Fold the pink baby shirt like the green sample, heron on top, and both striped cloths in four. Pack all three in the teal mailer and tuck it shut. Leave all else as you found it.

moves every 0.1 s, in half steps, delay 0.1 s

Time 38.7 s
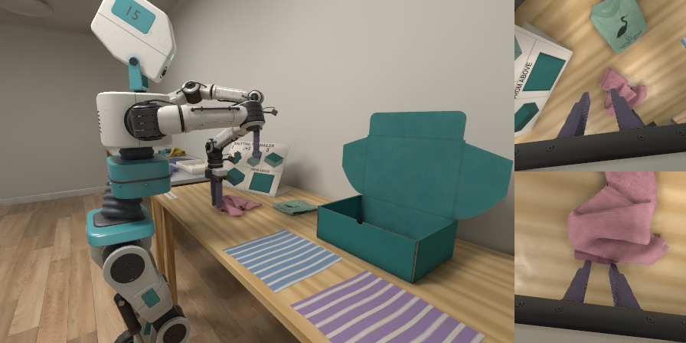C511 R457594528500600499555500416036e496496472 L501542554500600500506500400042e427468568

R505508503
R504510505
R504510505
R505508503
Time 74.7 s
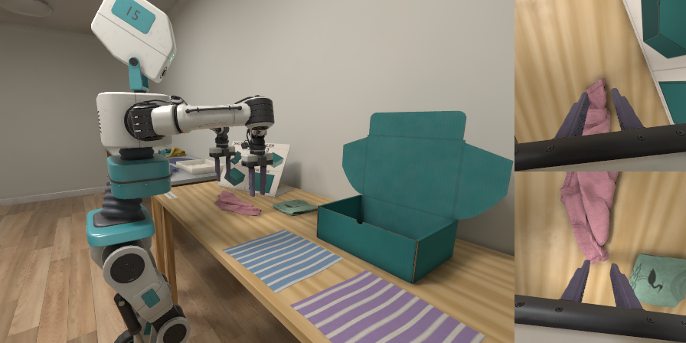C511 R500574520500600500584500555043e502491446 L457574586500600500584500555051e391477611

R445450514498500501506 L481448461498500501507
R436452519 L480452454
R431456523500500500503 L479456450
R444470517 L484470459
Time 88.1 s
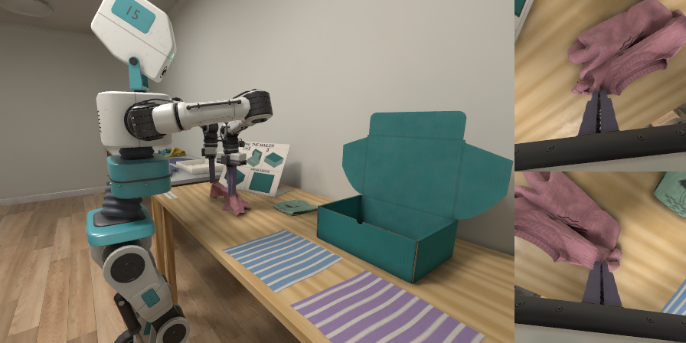C511 R474573520500600500578500438002e500486451 L447571563501600500511500401003e393479611

R497440497498506501500 L496436498501486502500
R499438498e494464492 L499436498500488500500
R499438498500504500500e491462495 L499438498498488501500
R499440498500506500500 L499438498500488503500
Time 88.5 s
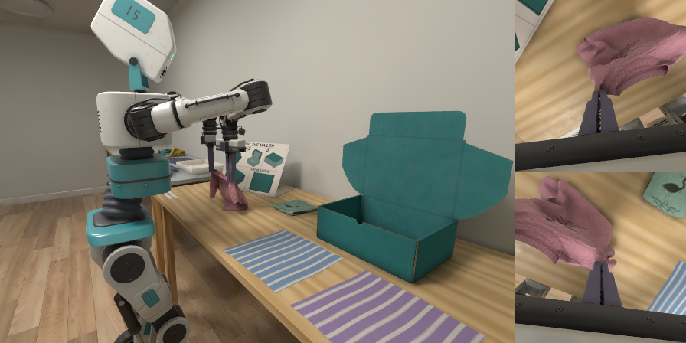C511 R474561519500600500576500435002e499481450 L447558562501600500519500402003e391474610

R500440497500506500500 L499436498501488502500
R500438497500506500500 L499436498500488500500
R500438497497504500500 L499436498500488500500
R502438499497504500500 L499436498500490500500
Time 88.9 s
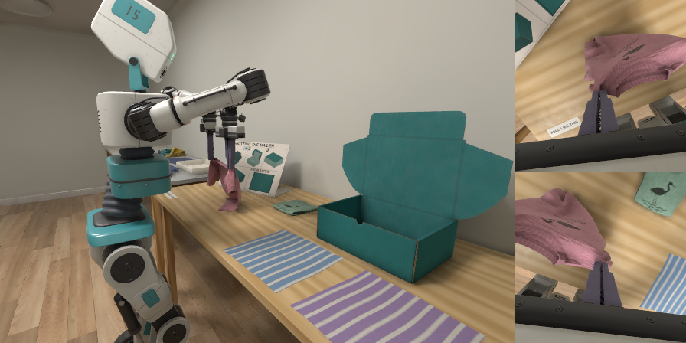C511 R474545519500600501573500432002e497473448 L446542562500600499529499404003e387467608

R500436500500504500500 L500436497500492500500e491468486
R500436497500504500500 L499436498501492502500
R500436497500504500500 L499436498501492502500
R502436499500506500500 L502436499500494500500
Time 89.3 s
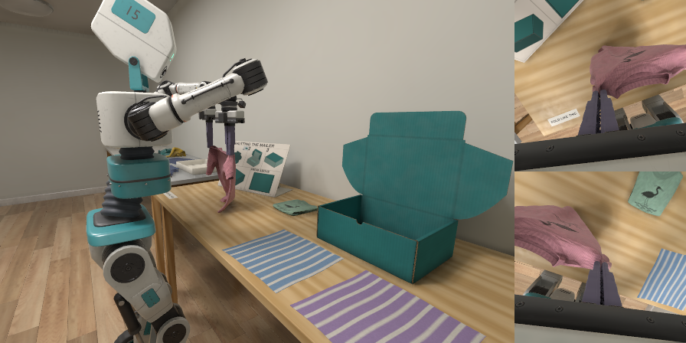C511 R474531519500600500571500430002e495467446 L446528561500600500535500406003e385461606

R502436499 L500436500500494500500
R500436497497504500500 L500434500
R500440497 L502438499
R502454499500502500500 L502454499501498502500
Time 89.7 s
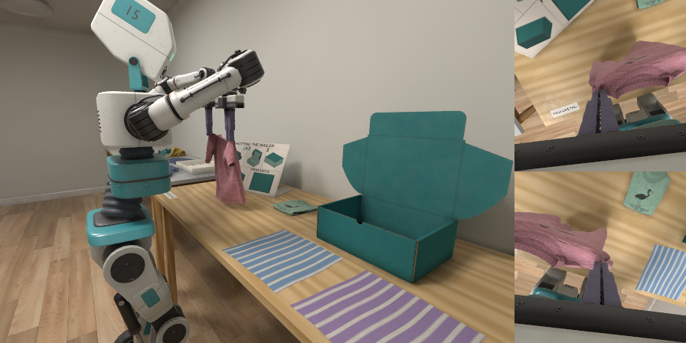C511 R474516518500600500569500427002e492461447 L446513561500600499538499408003e385456603

R502472499500502500500 L500472500
R502488499 L500486500
hold
hold
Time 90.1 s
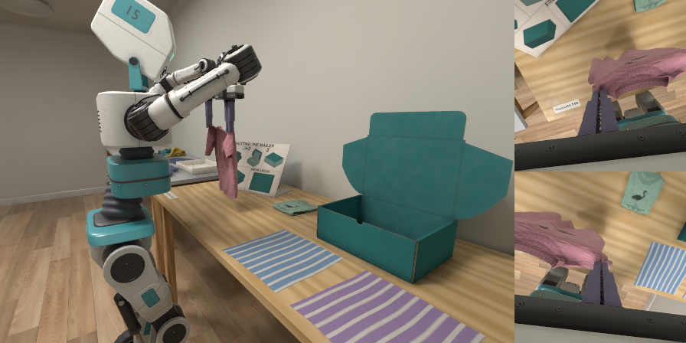C511 R474511518500600500568500427002e491460447 L446508561499600500539500408003e385454601

hold
hold
hold
hold
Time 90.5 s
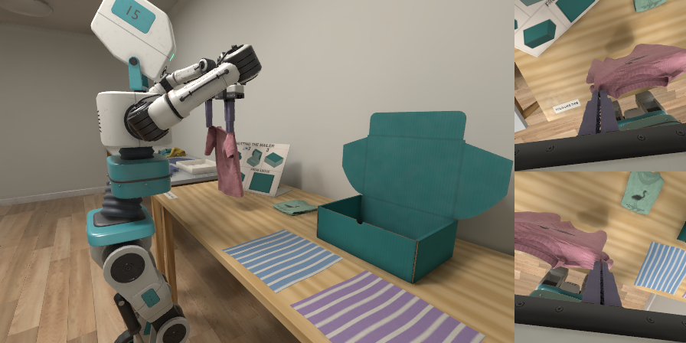C511 R474511518500600500568500427002e491460447 L446508561499600500539500408003e385454601

hold
hold
hold
hold
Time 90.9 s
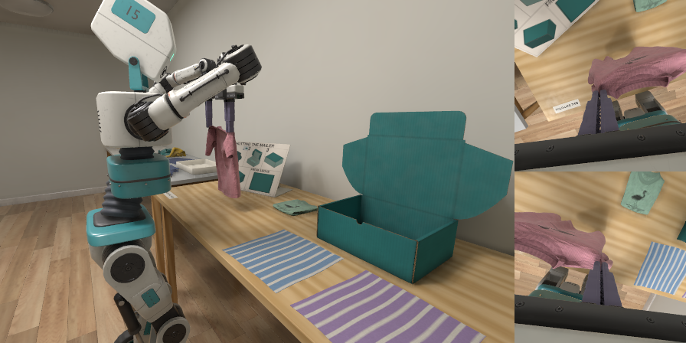C511 R474511518500600500568500427002e491460447 L446508561499600500539500408003e385454601

hold
hold
hold
hold
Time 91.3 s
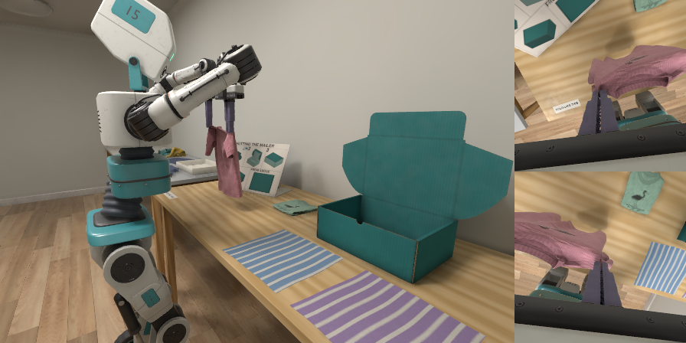C511 R474511518500600500568500427002e491460447 L446508561499600500539500408003e385454601

hold
hold
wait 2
R492500496500502500500 L490500498500496500500
R478500492500506500500 L477502493500494500500
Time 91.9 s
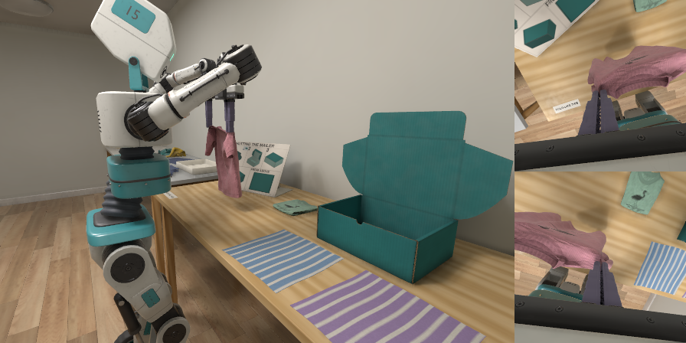C511 R474511518500600500568500427002e491460447 L446508561499600500539500408003e384454602

R458502483499510498500e490482490 L457504486502492499500e467492504
R443504477499512498500 L442506480502488499500e458490506
R440506474500510500500 L440512477500488500500e462496508
R446510475501508502500 L446516475498490501500e469500507
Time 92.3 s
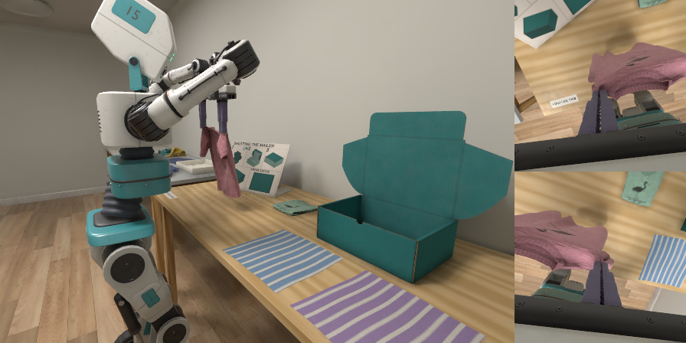C511 R464512515501600500563500422002e489456445 L436509557501600500546500411003e376453603

R452518472498506501500 L450522474e475500505
R453526468 L453530471
R455540470 L456540471
R462552472 L461550475
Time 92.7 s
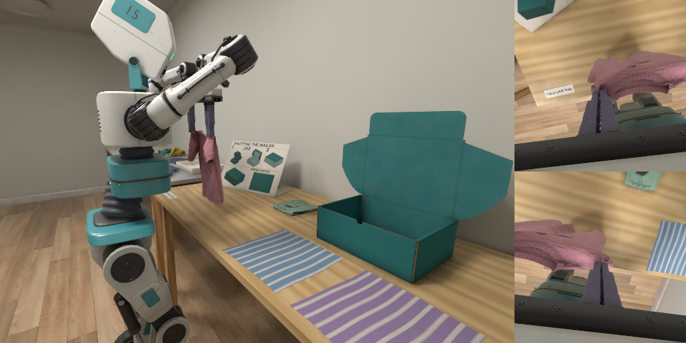C511 R453516509501600500560500420002e488455443 L425515551501600500549500413003e372454605

R475556482 L473554483
R491556492 L489556493
R504558502 L505558503
R515562509 L514560511
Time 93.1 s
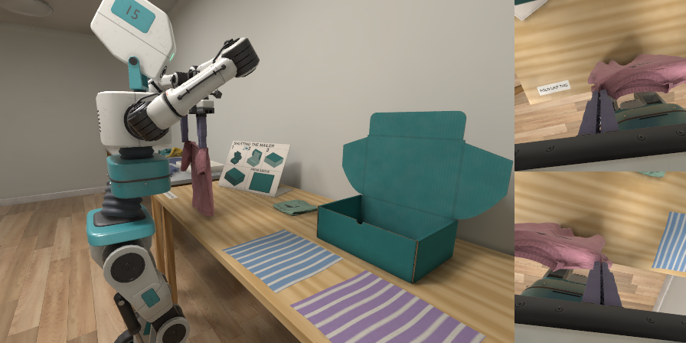C511 R448528506500600500560500420002e491459444 L420527548500600500549500413003e373457607

R523562515 L521562516e521518506
R527562517 L528562518
R531562519 L529560520
R532560520 L532558523
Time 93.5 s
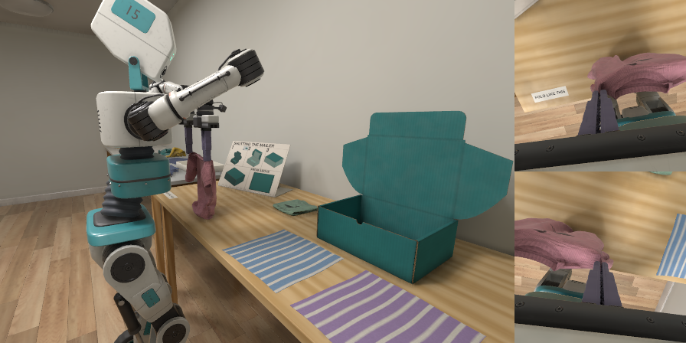C511 R453542509500600499560500420002e494466447 L425540551500600499549499413003e378462609

R532556520 L532556523
R533554522 L532554523
R536552522 L535550523
R537550524e507524512 L536550525
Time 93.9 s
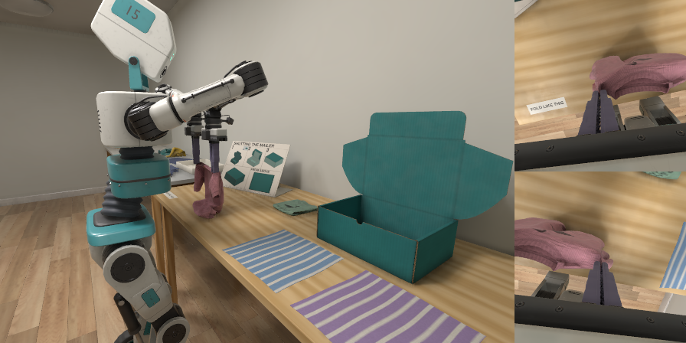C511 R460554513500600499560500420002e497473450 L432552556500600499549499413003e383468610

R539550525e506522513 L538548528
R540548527 L540546530
R541548526 L541546528
R544546526 L542546530e527518496
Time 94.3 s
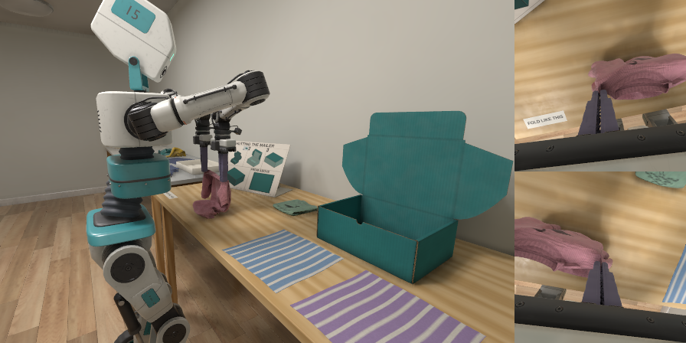C511 R469564519500600499560500420002e498478453 L441562561500600499549499413003e389474611

R546544527 L544546531
R545544530 L544544531
R545542530 L545542533
R546540527 L545540533
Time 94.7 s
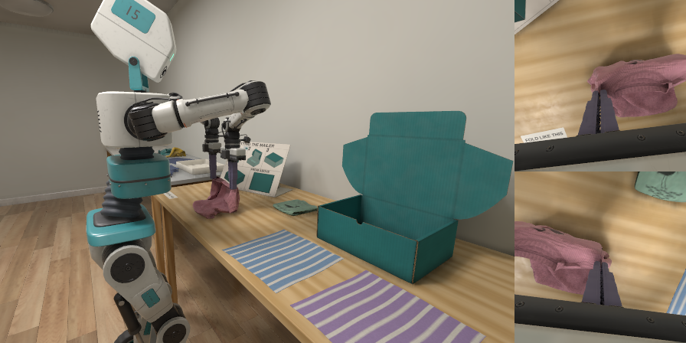C511 R478574525500600499560500420002e499485457 L450572567500600499549499413003e394479610

R546538527 L544540531
R547538529 L544540531
R547536529 L543540534
R547536529 L545538536
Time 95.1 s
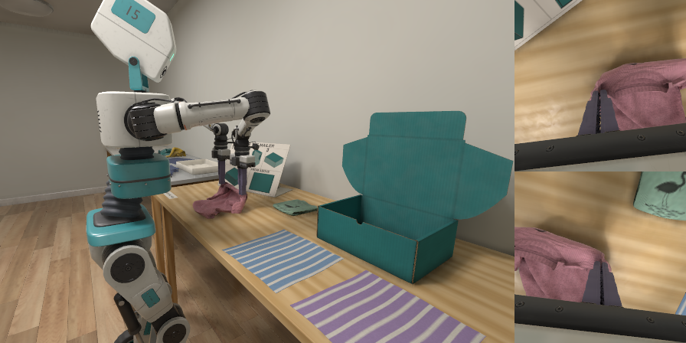C511 R488582531499600499560500420002e499491462 L460580574500600499549499413003e400485608

R548534530 L546538535
R550532529 L548536533
R551530531 L548534533
R548528530 L546532535
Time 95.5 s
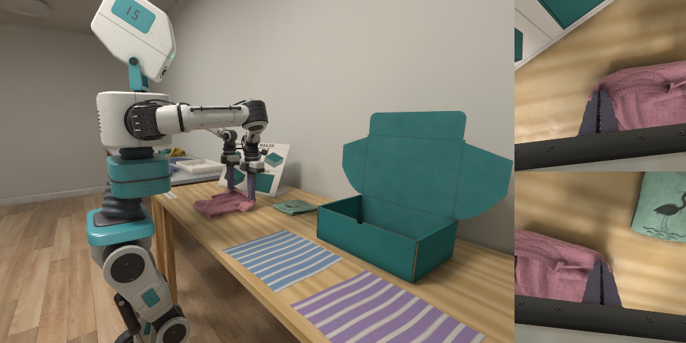C511 R498589538499600499560500420002e497497468 L470588580500600499549499413003e407492605

R536522522 L536524528
R523514512 L521516516
R512506505 L509508508
hold
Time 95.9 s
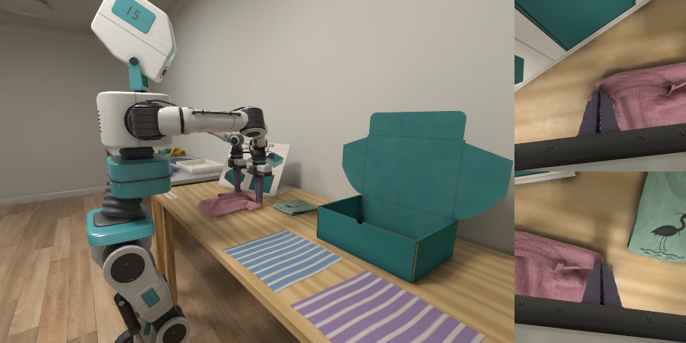C511 R504592542500600500560500420002e496501471 L476593585500600499549499413003e410496603

L501500504
hold
hold
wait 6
R503494500498500504500 L500494503498498504500
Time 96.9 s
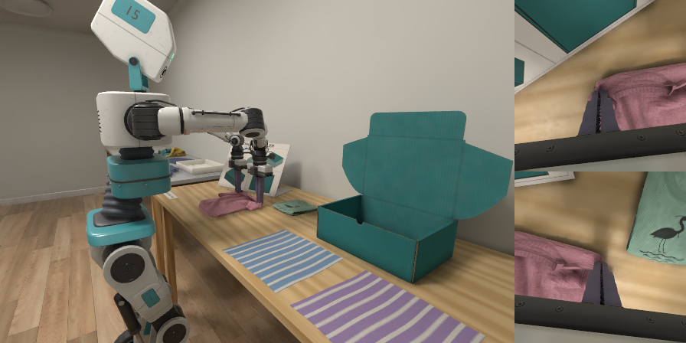C511 R505593542500600500560500420002e496501471 L477593585500600499548499413003e410496603

R504488502492502509500 L502488506495498509500
R505480503489502514500 L505480506491498518500
R505474506487502519500 L505474506488496520500
R505472506485502520500 L504470505486496521500
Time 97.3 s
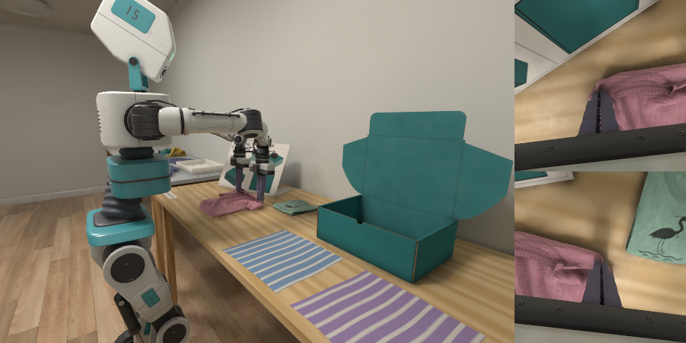C511 R506589543491599494559501419002e493503478 L478589586491599494550499413003e414497599

R505472506484502518500 L502470506488496520500
R505478503487502516500 L504476505491498518500
R504484502490502510500 L503484503493498514500
R502492499495502504500 L501490502
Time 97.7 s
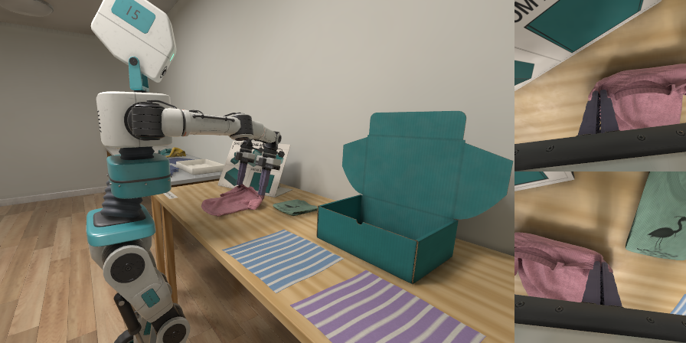C511 R506584544478596486558501419002e485506489 L478584587479597485552498414003e420500593

hold
hold
hold
hold
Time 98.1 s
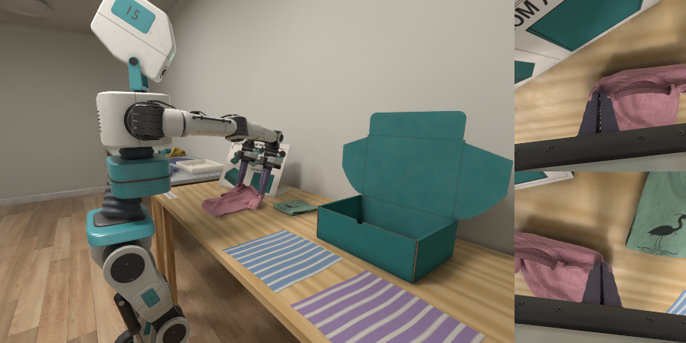C511 R506583544476596484557501418002e482507492 L479582587476596484552499415003e422500591

R502500499500500500534 L501500502500500500533
hold
R502500499
hold
hold
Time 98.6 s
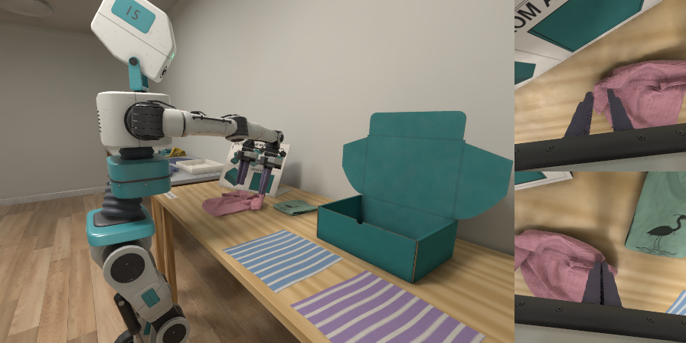C511 R507583544476596484557501418002e482507492 L479582587476596484552499415036e422501591

hold
hold
hold
hold
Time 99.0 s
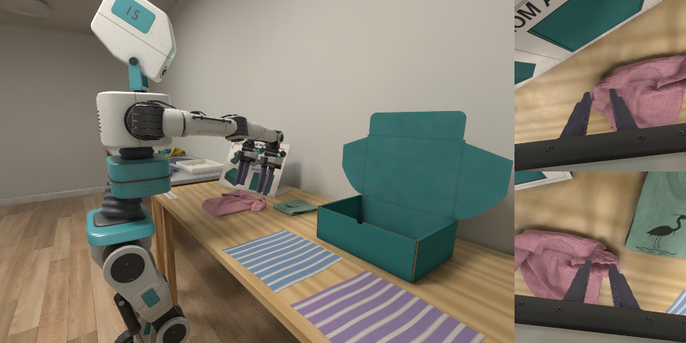C511 R506583544476596484557501418036e482507492 L479582587476596484552499415036e422501591

hold
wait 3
R500488500502500499500 L497490500502500499500
R499476496502498496500 L493478498502502496500
R496456488505494493500 L488460495504506492500
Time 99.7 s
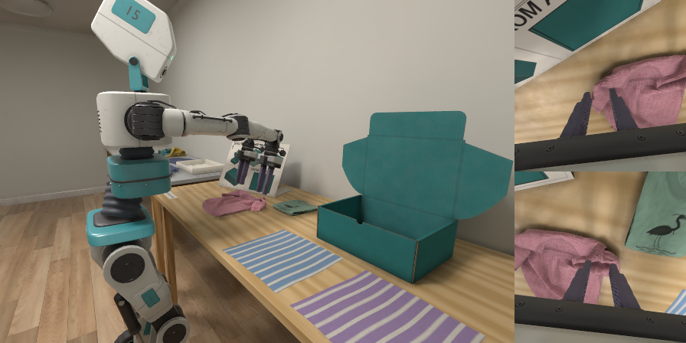C511 R506581543477596485558501419036e485504489 L478580587477596485551499414036e420498593

R489442483509492492500 L482446491505508488500
R484440477511490491500 L477442488505512488500e452442536
R480448472511486491500 L472448484505514488500e453446531
R476452471509482492500e525450436 L468454483504518489500e449456529
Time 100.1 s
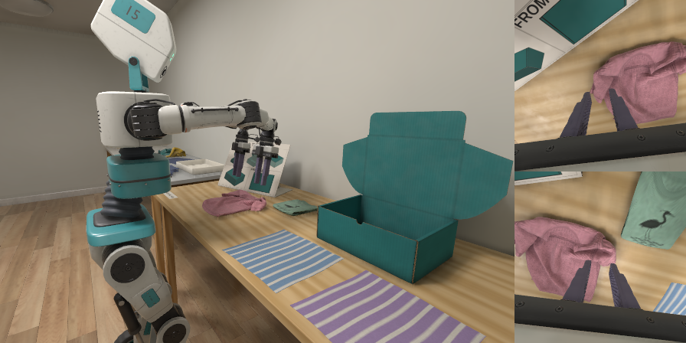C511 R503568539486599491565502424036e495492473 L473568584486599491544498410036e410486602

R471454467509478492500 L464456481504522489500e447462527
R467458463509474492500 L458458477504524489500e448464525
R464462459509472492500 L454462475504528489500
R460468458506470492500 L450468474504532489500
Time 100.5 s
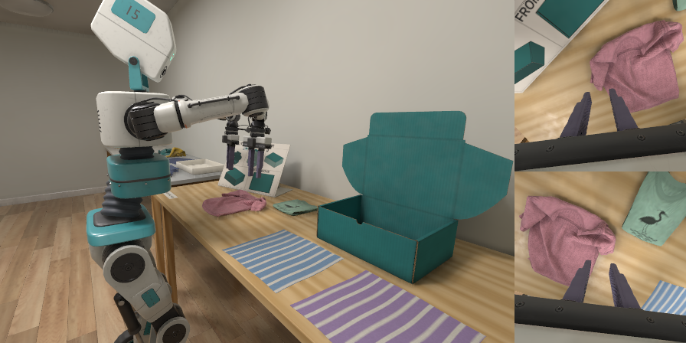C511 R496559531495600497578502437036e498482459 L464559580494600496526498403036e398478608

R458474455506468492500 L449474472505532491500
R465484464505474493500 L458482477503526495500
R478492476503482497500 L473490483502516496500
R490498490500490500500 L486496493500508500500
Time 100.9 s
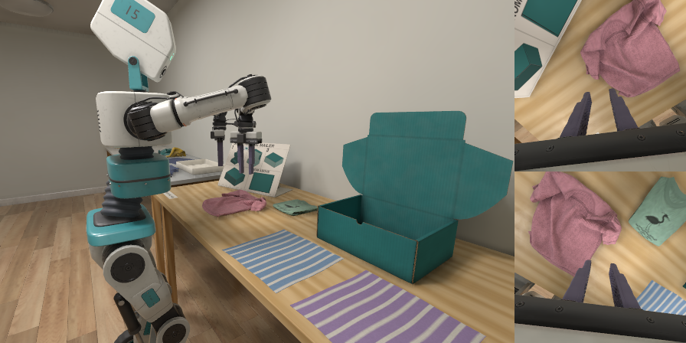C511 R489555523501600501589500454036e499479449 L455555575501600500507500400036e390475611

hold
R499500498
L500502500500500500500
hold
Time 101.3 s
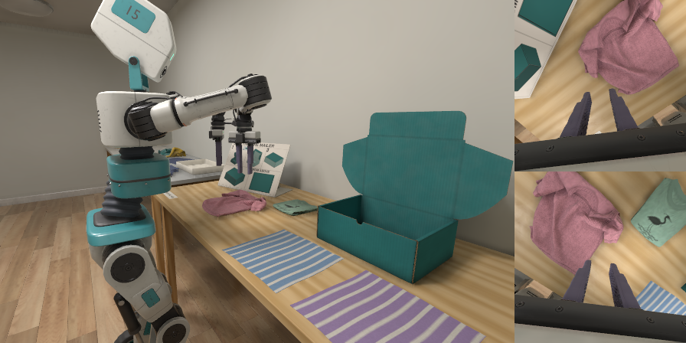C511 R488555523500600500589500455036e499479449 L454555575500600500505500400036e390475611

hold
R492506496498498501500 L493504495500502500500
R480512491498496501496 L486512486500506500494
R460526483500490500500 L471526474500512500500
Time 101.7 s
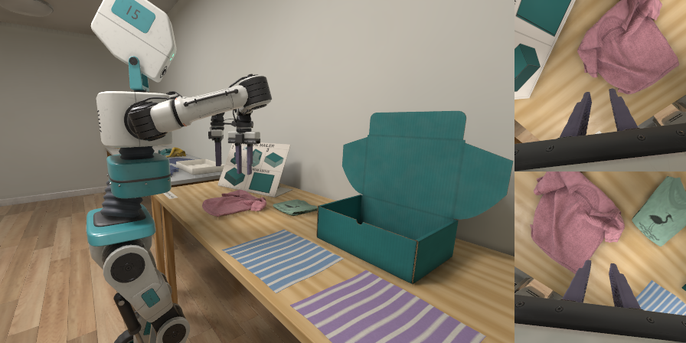C511 R486556522500600499590500456036e499479449 L453556573500600500503500400036e389475611

R444538476500486500493 L459538466500516500490
R440546474500486500500 L458546462500518500500e494508505
R444550479500486500500 L462550464500518500496
R449554482501486502500e502516512 L468554467500516500500
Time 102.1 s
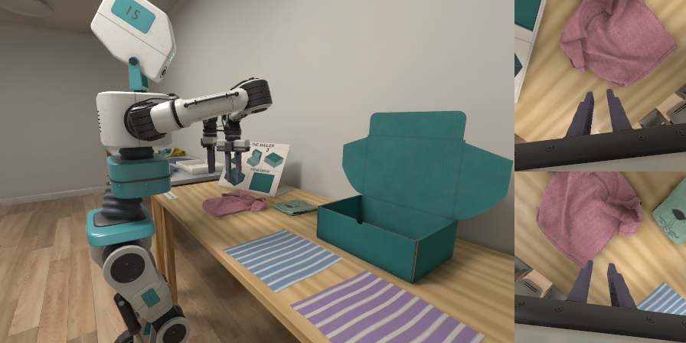C511 R474566517500600499594499466029e500483449 L444566566500600500490500400024e388478612

R453556487500488503500 L472556469498516501500
R458558490498490501500 L477558472498516501500
R465562495500490500500 L483562476500514500500
R470566498500490500500 L487566477499514498500
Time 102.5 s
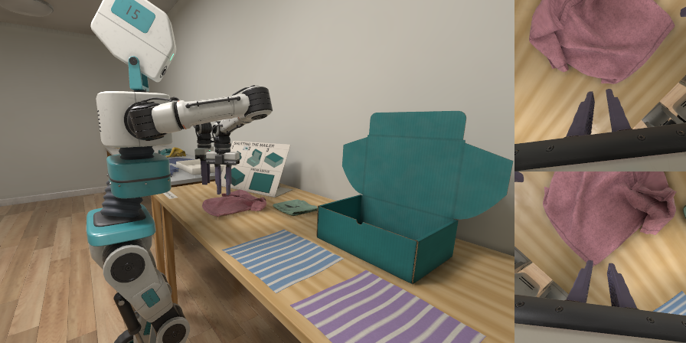C511 R465577515500600499596500473029e500486452 L439577560500600500480500402024e391482612

R472566500501492502500 L489568480499512498500
R481552502501494502500 L493554485500510500500
R490534503 L498534491500506500500
R496516501 L499514496
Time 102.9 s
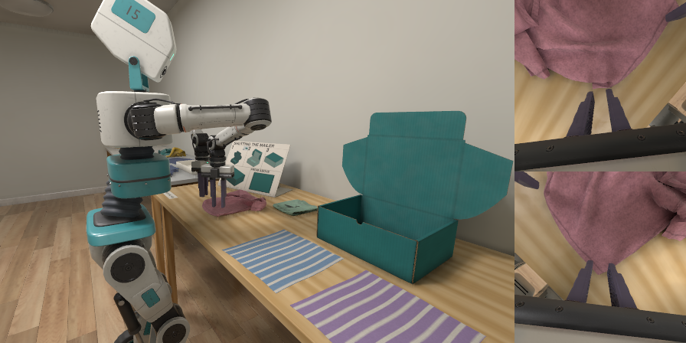C511 R460590515499600499598501479029e500495458 L437591556500600500471500404024e397491611

L499504498
R500500500 L500500500
hold
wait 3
R500502500 L501502502500502500500
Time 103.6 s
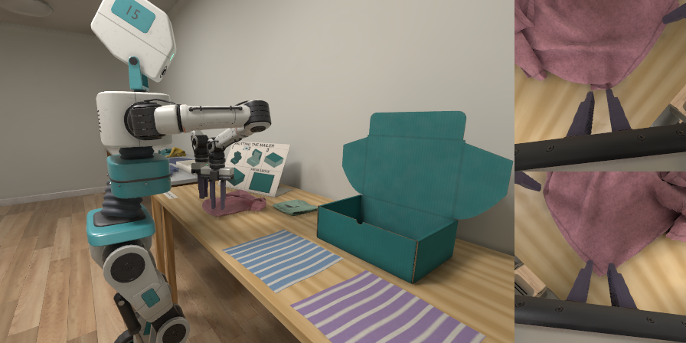C511 R460591515499600500598501479029e500496458 L437591556500600500471500404024e397491611

R500506500 L501506502500504500497
R500510500 L501510502500504500500
R500512500 L501510502500506500500
R500512500 L501510502500506500500
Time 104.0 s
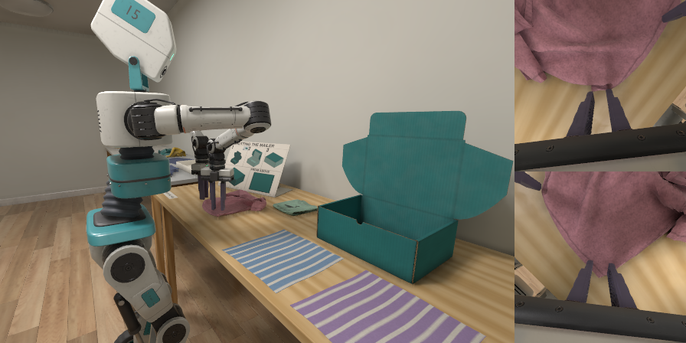C511 R460593515499600500598501479029e500497458 L437593556500600500468500405021e397492611

R502510499 L501510502e508498494
R502510499e498498504 L503510500500502500500e506496498
R500508497e498496504 L506508501e504502499
R500508500 L506510498e509510495
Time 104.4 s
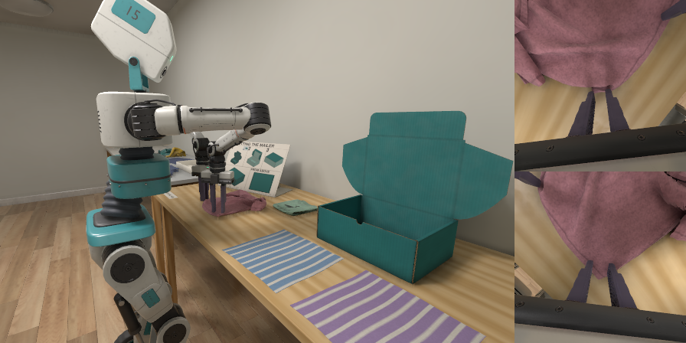C511 R460595515499600500598501479029e500497459 L438595557500600500466500406021e399492610

R499510498 L506510498
R500510500 L504508499
R500510500499500498497 L502510499
R500512500499500498508 L500512500
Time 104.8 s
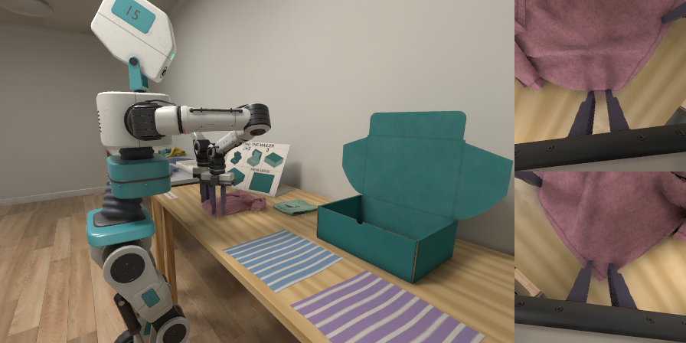C511 R460597515500600499598500479029e500499460 L439597556500600500466500406021e400494610

R500512500 L501512502
R500510500 L500510500
R500500500 L500500500
hold
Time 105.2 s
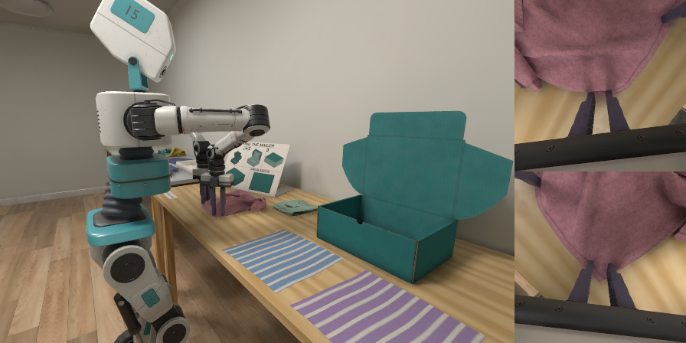C511 R460598515500600499598500479027e500499460 L439598556500600500466500406021e400495610

hold
hold
hold
hold
hold
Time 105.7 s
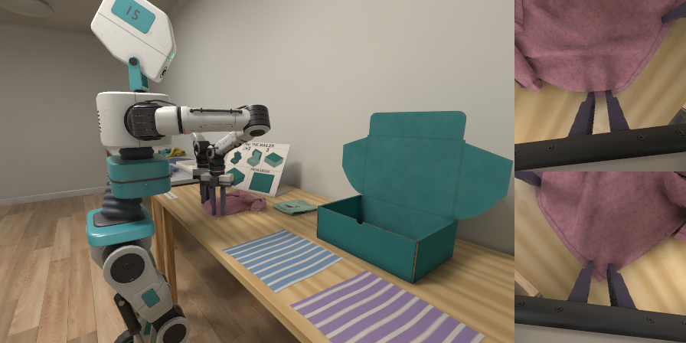C511 R460598515500600499598500479027e500499460 L439598556500600500466500406021e400495610

R502502499
R502504499 L500502500
R500504500 L500504500
R500504500
R500506500
hold
R500506500500500500495 L500504500500500500493
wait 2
L500504500500500500504
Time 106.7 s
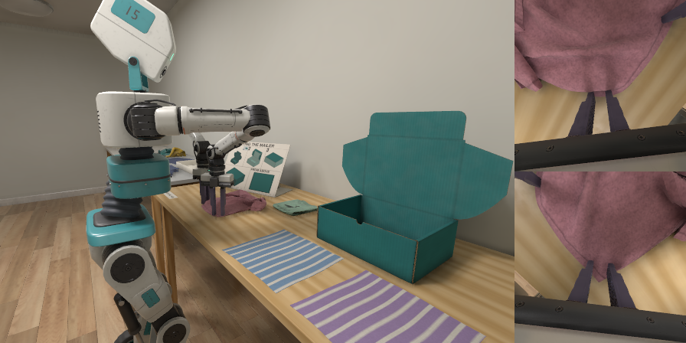C511 R460598515500600499598500479023e500499460 L439598556501600500466500406015e400495610

R502504499
hold
R500506500500500500495 L500504503500500500496
hold
hold
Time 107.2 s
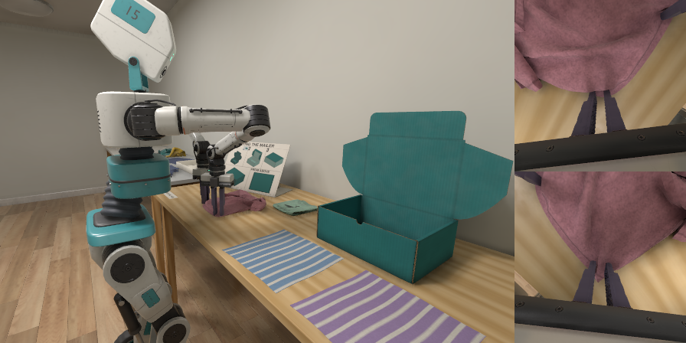C511 R460598515500600500598500479018e500499460 L439598556501600500466500406015e400495610

hold
hold
hold
hold
R499508498
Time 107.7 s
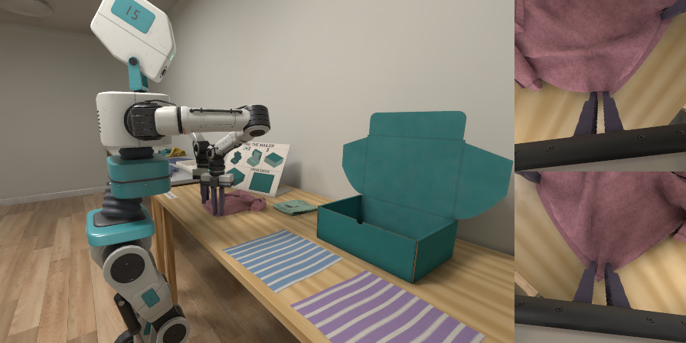C511 R460598515500600500598500479018e500499460 L439598556501600500466500406011e400495610

R499506498500500503495 L500506500501500502497
L500504500
hold
R500508500
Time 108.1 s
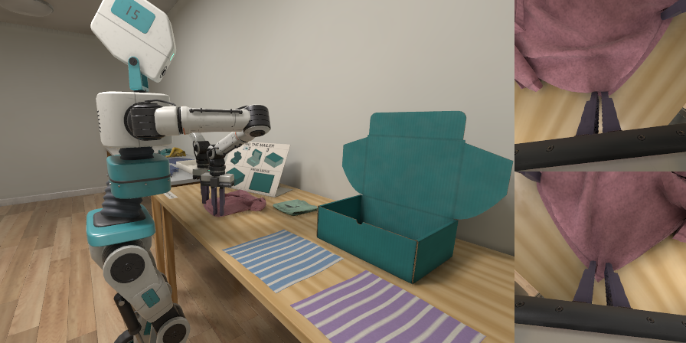C511 R460598515500600500598500479018e500499459 L439598556501600500466500406007e400495610

hold
R499506498
R499506498500500500496 L498506501498500501495
hold
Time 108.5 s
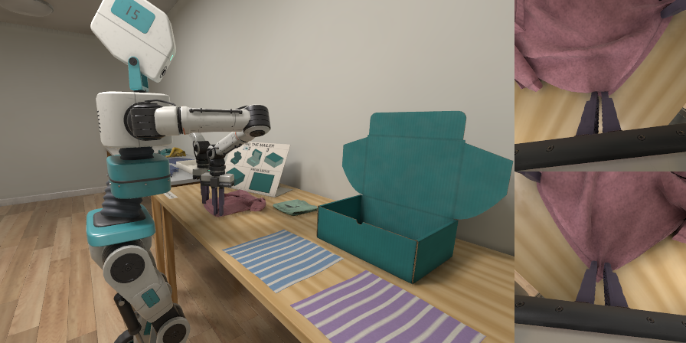C511 R460598515500600500598500479010e500499459 L439598556501600500466500406007e400495610

hold
L500504500
hold
hold
R500506500498500501497 L500506503
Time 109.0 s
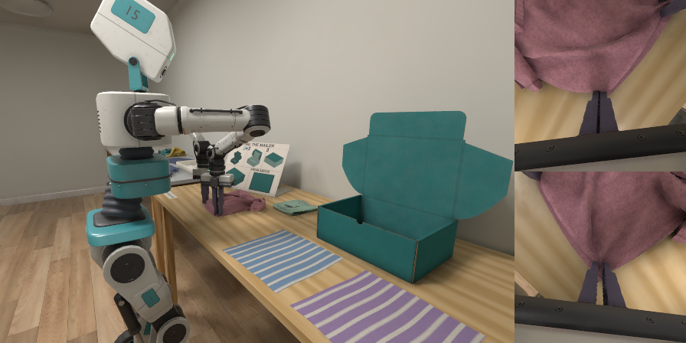C511 R460598515500600500598500479010e500499459 L439598556500600500466500406002e400495610

hold
hold
hold
hold
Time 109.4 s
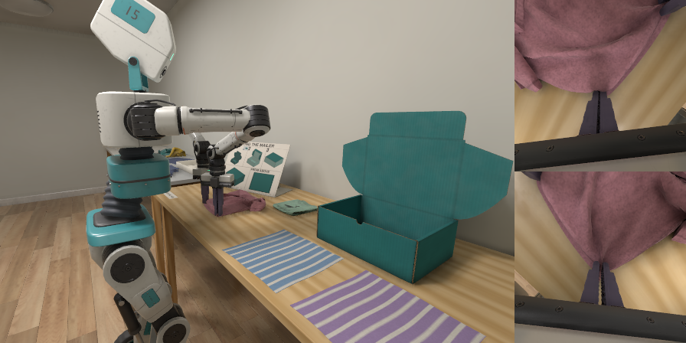C511 R460598515500600500598500479005e500499459 L439598556500600499466500406002e400495610

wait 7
L498504501
hold
L501506502
hold
hold
hold
hold
hold
L498504501
hold
hold
hold
L500506503
hold
hold
hold
L498504501
hold
hold
hold
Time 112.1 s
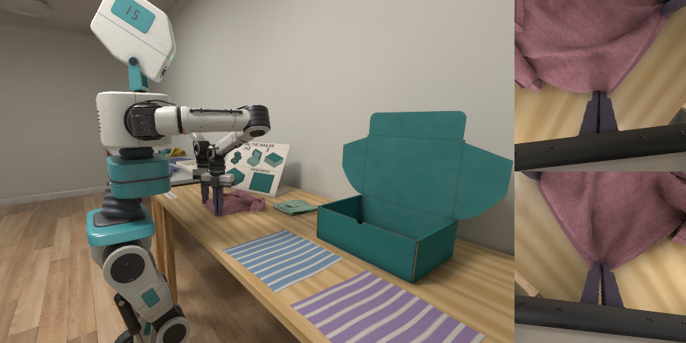C511 R460598515500600500598500479005e500499459 L439598556500600499466500406002e400495610

L501506502
hold
hold
L498504501
hold
hold
hold
L500506503
hold
hold
hold
L498504501
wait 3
L501506502
hold
hold
L498504501
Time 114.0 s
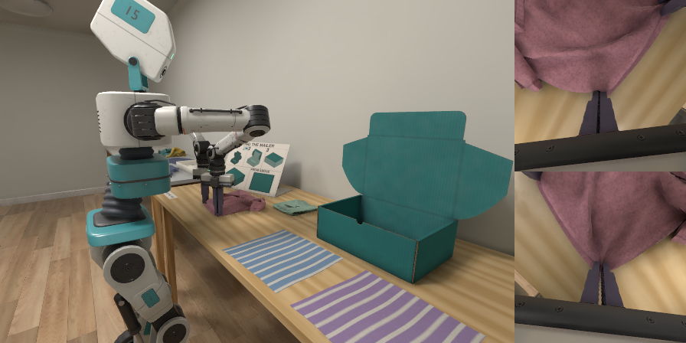C511 R460598515500600500598500479005e500499459 L439598556500600500466500406002e400495610

hold
hold
L498506501
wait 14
R499506498500502500500 L497504500501494502500
R499502498500504500500 L493500498501486502500
R497496497500508500500 L486494493500476500500
